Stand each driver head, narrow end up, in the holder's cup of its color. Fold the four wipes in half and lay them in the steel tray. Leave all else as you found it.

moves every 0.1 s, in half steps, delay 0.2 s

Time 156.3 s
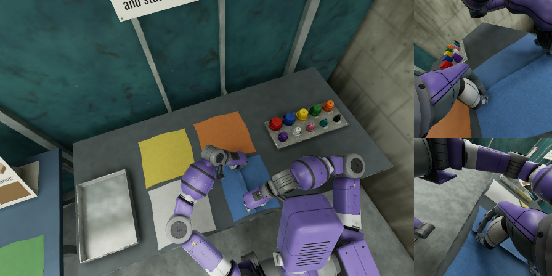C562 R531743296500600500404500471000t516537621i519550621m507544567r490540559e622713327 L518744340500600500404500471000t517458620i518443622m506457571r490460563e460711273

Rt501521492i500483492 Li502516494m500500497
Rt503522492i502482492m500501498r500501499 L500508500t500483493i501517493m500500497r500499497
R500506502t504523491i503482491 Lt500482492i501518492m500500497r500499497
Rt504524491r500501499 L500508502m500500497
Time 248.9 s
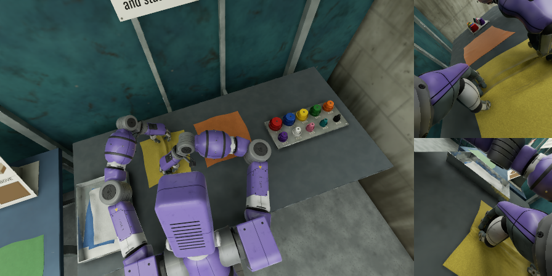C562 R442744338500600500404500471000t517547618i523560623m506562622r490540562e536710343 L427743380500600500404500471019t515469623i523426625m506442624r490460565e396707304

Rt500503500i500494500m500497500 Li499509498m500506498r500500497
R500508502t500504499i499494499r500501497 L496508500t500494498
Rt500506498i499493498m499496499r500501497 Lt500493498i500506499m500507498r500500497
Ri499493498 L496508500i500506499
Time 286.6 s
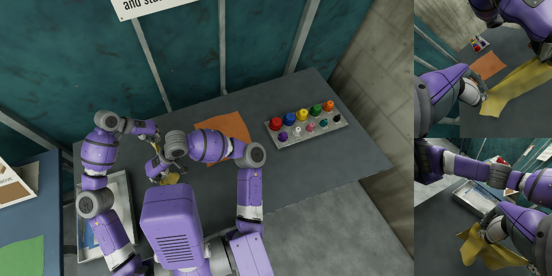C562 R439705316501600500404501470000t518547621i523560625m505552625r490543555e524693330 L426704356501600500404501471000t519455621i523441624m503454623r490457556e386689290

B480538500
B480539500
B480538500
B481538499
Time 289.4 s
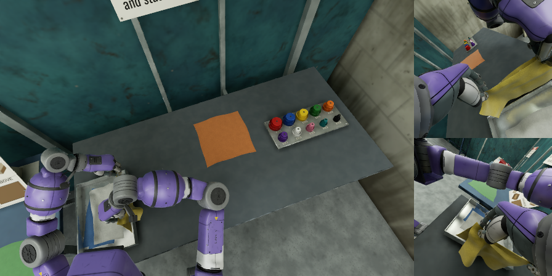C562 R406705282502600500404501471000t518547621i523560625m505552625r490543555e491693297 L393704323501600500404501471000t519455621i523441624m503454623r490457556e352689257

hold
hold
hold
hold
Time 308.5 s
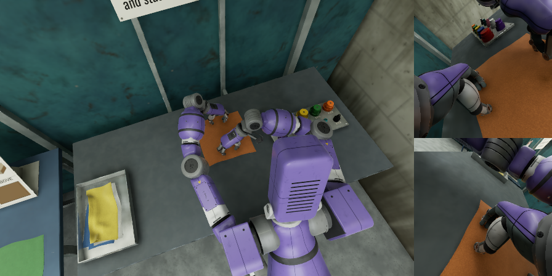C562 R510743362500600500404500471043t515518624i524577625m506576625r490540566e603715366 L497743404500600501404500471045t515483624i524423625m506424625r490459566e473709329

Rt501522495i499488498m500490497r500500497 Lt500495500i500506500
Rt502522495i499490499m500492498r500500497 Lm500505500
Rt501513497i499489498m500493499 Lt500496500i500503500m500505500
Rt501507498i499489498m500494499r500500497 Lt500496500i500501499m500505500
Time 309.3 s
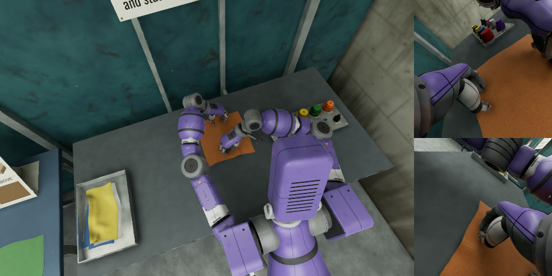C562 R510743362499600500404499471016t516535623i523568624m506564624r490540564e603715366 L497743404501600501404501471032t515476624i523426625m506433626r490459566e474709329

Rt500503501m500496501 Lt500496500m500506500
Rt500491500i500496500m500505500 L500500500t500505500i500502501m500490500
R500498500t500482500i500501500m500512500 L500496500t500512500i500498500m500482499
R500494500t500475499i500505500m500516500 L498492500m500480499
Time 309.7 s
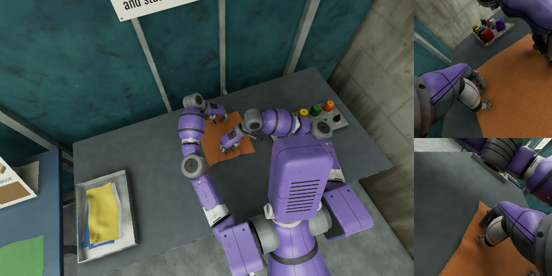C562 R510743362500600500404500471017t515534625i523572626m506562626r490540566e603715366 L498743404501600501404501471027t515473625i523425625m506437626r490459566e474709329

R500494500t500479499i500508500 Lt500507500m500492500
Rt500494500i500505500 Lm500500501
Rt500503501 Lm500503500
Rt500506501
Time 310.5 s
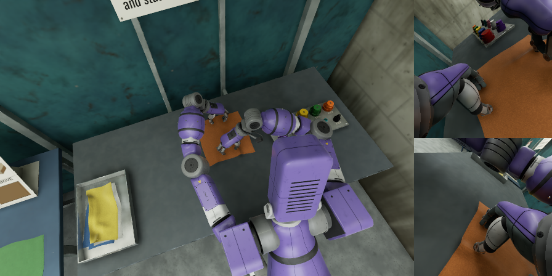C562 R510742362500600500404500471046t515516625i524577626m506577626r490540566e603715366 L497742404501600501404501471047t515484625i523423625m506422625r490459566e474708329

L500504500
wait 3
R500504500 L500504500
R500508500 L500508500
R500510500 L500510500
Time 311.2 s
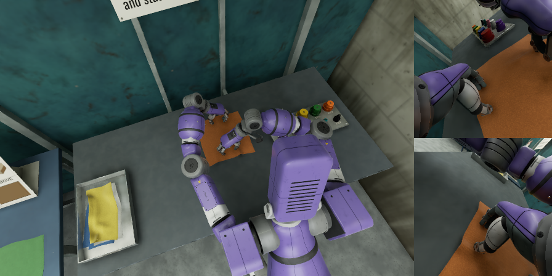C562 R510743362500600500404500471046t515516624i524577626m506577626r490540566e603715366 L497743404501600501404501471047t515484625i523423625m506422625r490459566e474709329

R500512500 L500510500t500499500
hold
R500510500
hold
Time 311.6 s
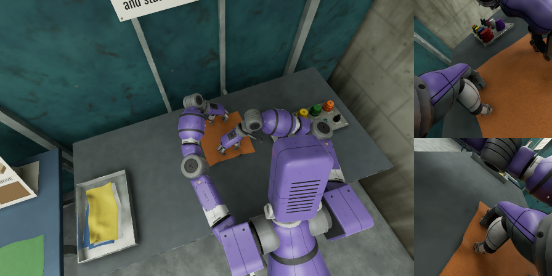C562 R510743362499600500404499471046t515516624i523577626m506577625r490540566e603715366 L498743404500600501404501471047t514485624i523423625m506423625r490459566e473709329

hold
Lt501498500
Li501499501m500500501
Ri501500500
R500508500
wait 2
R500510500
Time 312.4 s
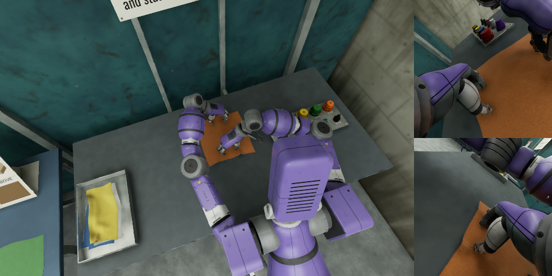C562 R510743362499600500404499471046t515516624i524577625m506577625r490540566e603715366 L498743404501600501404501471047t515484624i524423626m506423626r490459566e473709329

Lt501497500
Rm501501500
Rt500501501
Li501498500
Ri500501500
Rt500504500i500497500m500497500 Lt501495500i500504500m500504500
Rt500507499i499495500m499495500 Lt500494500i500506500m500506500
R500510502
Rt500503500i500494500m499495500 Lt500499500i500507500m500506500
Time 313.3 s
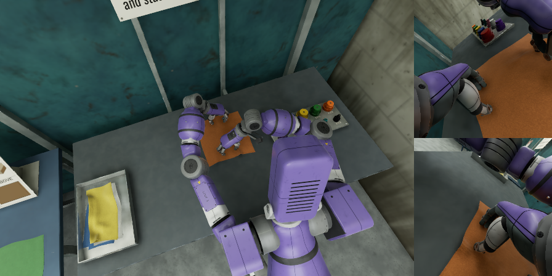C562 R510743362500600500404500471045t515516625i524576625m507577625r490540566e603715366 L498743404501600501404501471046t515484625i524423626m506423626r490459566e473709329

R500508502t501501500m500495500 Li500507500m500506500
Ri500494500m500495500 Li500503499m500506499
R500510502i499493500m500495500 L496508500m500506500
Ri499493500m500495500 L496510500m500506500
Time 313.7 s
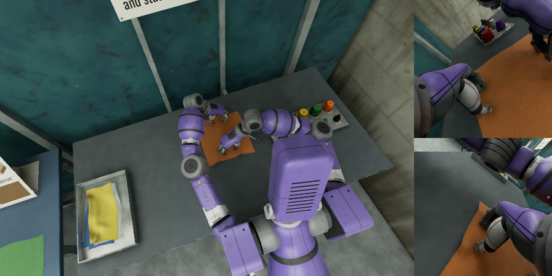C562 R510743362499600500404500471039t515517625i524573626m506571625r490540566e603715366 L498743404501600501404501471042t515485625i524426626m506431626r490459566e473709329

Ri499497499m500495500
Rm500495500 Lm500506500
R502510502m500495500 Lt501497499m500502499
Rm500495500 Lt501487498i499504499m500505497r500500499
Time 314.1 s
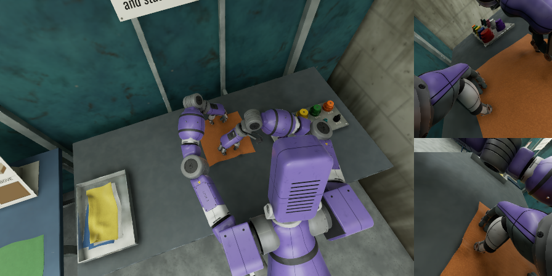C562 R510743362499600500404499471036t515517625i524572626m506565625r490540566e603716366 L498743404501600501404501471038t515484625i524428625m506436626r490459566e473709329

Rm500495500 Lt502478496i499509499m499509496r500500497
Rm500494500 Lt502474495i499511498m499510496
Lt502477495i499510498m500508497r500500497
Rt500509499i500498500m500496498 Lt501487496i499510498m500507498r500500497
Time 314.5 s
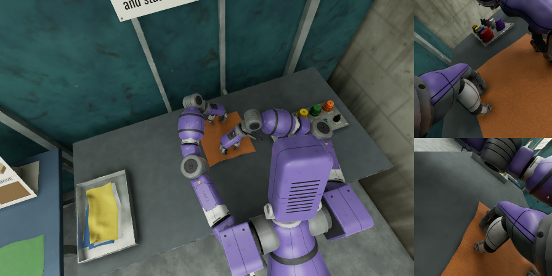C562 R510743362499600500404500471033t515517625i523570625m506561626r490540566e603715366 L497743404501600501404501471022t515474623i523431625m506442623r490459564e473709329

Rt501518497i500493499m500492496r500500498 L496508500i499510498m500506499
Rt502526494i499489498m499489495r500500497 L496508500t500494498i499509498m500506499r500500497
R498510500t502525493i499489497m499491496 L496510500t500493498i499507498m500507498r500499497
Rt502520494i499491497m499493497r500500497 Lt500492498i500507499m499508498
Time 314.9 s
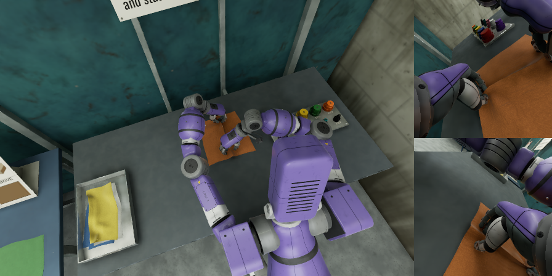C562 R510743362500600500404500471023t515522624i523566625m506555623r490541565e603715366 L498744404501600501404501471001t517459620i523439623m506448622r490459561e473710329

Ri499492498m500494498r500500497 Lt500491498m499508498r500499497
R502508502 Lt500490497i500508499
R502508502t500507498i499494499m500493498r500500497 Lt501488496i499508498m500509497r500499498
R502510502t500508498i500494499m499492498 Lt501487495m499510496
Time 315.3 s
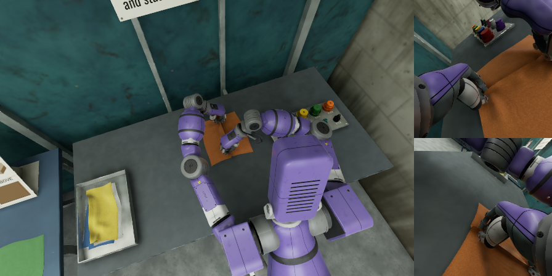C562 R510744362499600500404499471000t517541620i523559623m506551622r490541561e603716366 L498744404501600501404502471000t516460621i523442624m506450623r490458557e473710329

Rt500509497i500493499m499491497r500501497 Li499509497r500499499
R502512502t500510496i499492498m499491496 L496510500t501486495m499510496
Rt500511496i499492498m500490496r500501498 Lt501486495
Ri499492498r500501498
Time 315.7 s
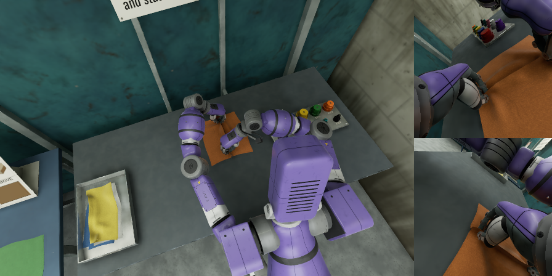C562 R509743362499600500404499471000t518542621i523557624m505549624r490541558e603716366 L498743404501600501404502471000t516461622i523444624m504450624r490457556e473710329

R504512502 Lt501485494m500510495
Ri499491497m500491495r499501499 Li498508497
R504512502t500512495m500490495 Lm498511495
Lt500484494i498509497
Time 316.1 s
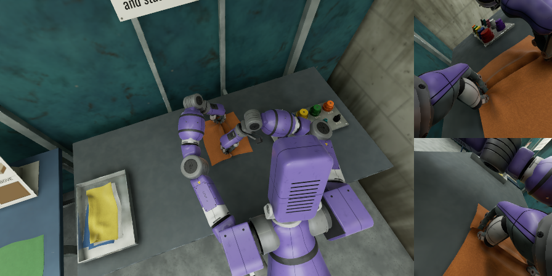C562 R509743362498600500404498471000t518542621i523557624m505548624r490542556e603716366 L498743404501600501404501471000t518461622i524444624m508451624r490457555e473710329

hold
R504510500t499513495i498491497m498490495
Lt500483494i498509497m497511495
Ri498491497 L496510500
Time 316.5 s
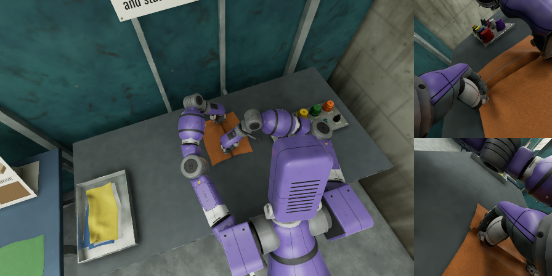C562 R509743363499600500404499471000t519542621i524555624m508547625r489543556e603716366 L498743404501600501404501471000t518461622i524445624m508451625r490457555e473709329

Rt499514495m497489494
L496510500t500482493m499512494
hold
R502512500
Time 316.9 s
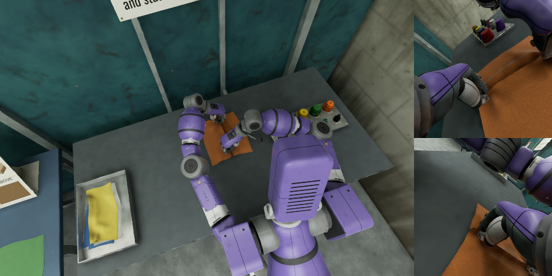C562 R510743362499600500404499471000t518542622i523555624m506547625r489543556e603716366 L498743404501600501404501471000t517461623i524445625m505451625r490457555e473709329

Rt499514494
hold
L494510502
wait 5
R502508500 L494506502
R502504500 L494504502
R502498500 L496498500
R502492500 L496492500
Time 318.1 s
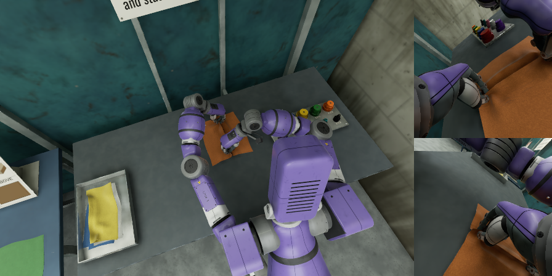C562 R510743362499600500404499471000t518542622i523555625m506547625r489543556e603716366 L498743404501600501404501471000t517461623i524445625m504451625r490457555e473709329

R502484500i498490497m499489494 L498484498i498509497
R502478498500500498500 L502478498498500502500
R502474498t499515494 L502474496
R502472496i498490496 L502472496i498509496
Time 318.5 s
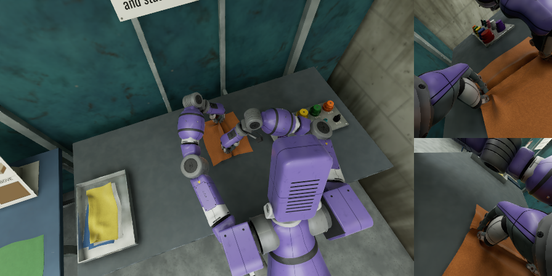C562 R510741362500600500404500471000t518541622i523555625m506547625r489543556e602714366 L498741404501600501404501471000t517462623i524445625m504452626r490457555e474708329

R504468496 L502468494500498500500
R506464494t499516494 L503464492
R507462491 L505462490
R507464489 L505462488
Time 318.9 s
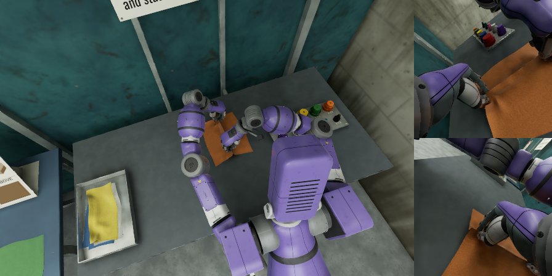C562 R511735361500600500404500471000t518541622i523554625m506546625r489543556e602711366 L498735403500600500404500470000t517462623i523446625m504452626r490457555e474704329

R507464487m499489493 L505466488498500500500
R507466487t499516493 L507466487
R509466487498500498500e504474498 L511464485
R511466485 L509464485
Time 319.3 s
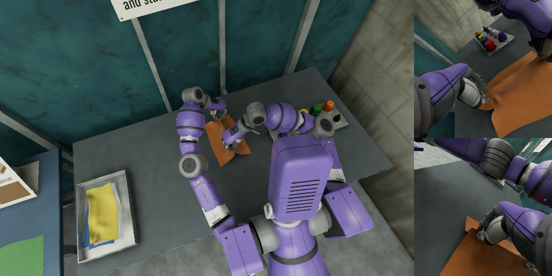C562 R512727359500600500404500471000t518541623i523555625m506547626r489543556e602707366 L499727400499600499405499470000t517462623i523446625m504452626r490457555e473701328

R511466485 L509468485
R513466485 L511468485
R513468485 L513468483e491484491
R513468483 L513468483e491484489
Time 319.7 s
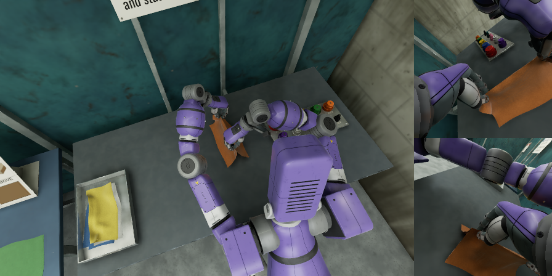C562 R514720356501600499404501471000t518541622i523555625m506547626r489543556e603702366 L501720397499600499405499470000t517462623i523446625m504452626r490457555e471698327

R513470481 L513468483e493484490
R513470483 L513470483
R515468483 L515468483
R515470483 L515470483
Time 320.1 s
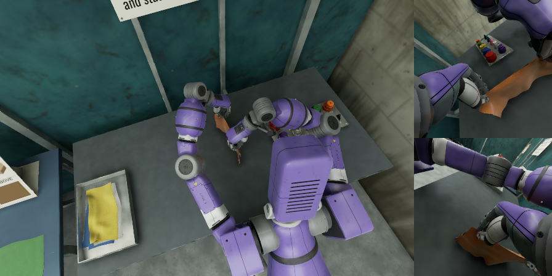C562 R517713353501600499404501471000t518541622i523555625m506547626r489543556e604698365 L504713394499600499405499470000t517462623i523446625m504452626r490457555e470695325

R513472485 L513472485
R509478487 L509478487
R507484491 L507484491
R506488494 L506488494
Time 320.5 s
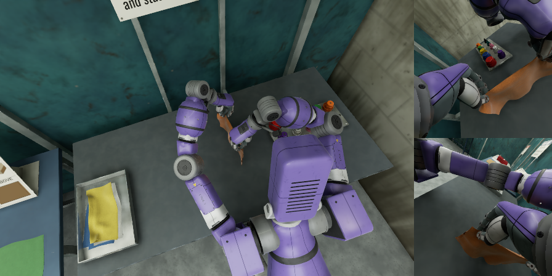C562 R520707349501600499404501471000t518541622i523555625m506547626r489543556e605695364 L507707390499600499405499470000t517462623i523446625m504452626r490457555e470693324

hold
hold
hold
hold
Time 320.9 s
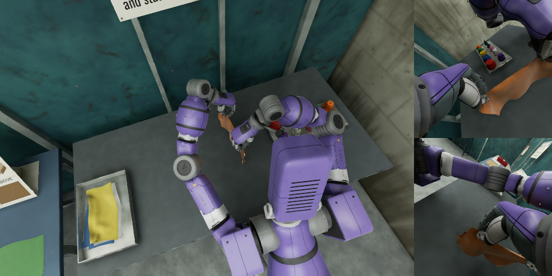C562 R521705348501600499404501471000t518541622i523555625m506547626r489543556e605695364 L508705389499600499404499470000t517462623i523446625m504452626r490457555e470692324

hold
hold
hold
hold
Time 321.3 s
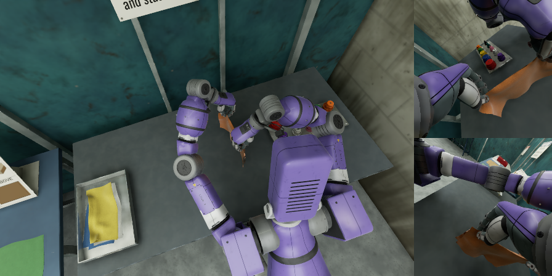C562 R521705348501600499404501471000t518541622i523555625m506547626r489543556e605695364 L508705389500600499404499470000t517462623i523446625m504452626r490457555e470692324

hold
hold
hold
hold
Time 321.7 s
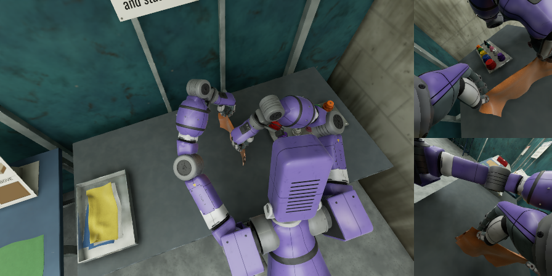C562 R521705348501600499404501471000t518541622i523555625m506547626r489543556e605695364 L508705389500600499404499470000t517462623i523446625m504452626r490457555e470692324

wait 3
B500501500
B499504500
B498507500
B498510500
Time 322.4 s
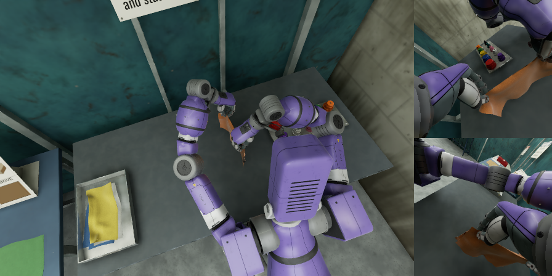C562 R521705348501600499404501471000t518541622i523555625m506547626r489543556e605695364 L507705389499600499404499470000t517462623i523446625m504452626r490457555e469692324

B498512500
R500500500 B497515500
B496517500
B495520500
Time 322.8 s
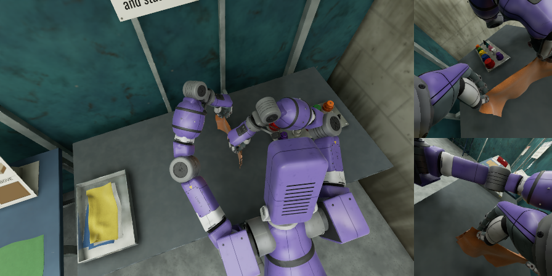C562 R516705346501600499404501471000t518541622i523555625m506547626r489543556e601695361 L503705387499600499404499470000t517462623i523446625m504452626r490457555e465692321

B495522501
B495525501
B494528500
B493530500
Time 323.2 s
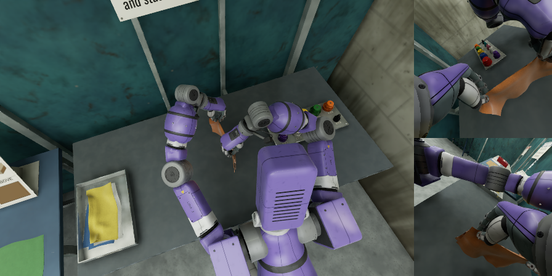C562 R508705341501600499404501470000t518541622i523555625m506547626r489543556e593695357 L495705382499600499405499470000t517462623i523446625m504452626r490457555e457692316

B493531500
B493532501
B493535500
B492537500
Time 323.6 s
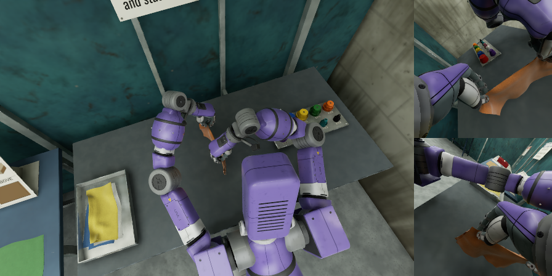C562 R497705334501600499404501470000t518541622i523555625m506547626r489543556e581695350 L483705375499600499405499470000t517462623i523446625m504452626r490457555e445692310

B492537500
B491538501
B491539501
B491540500
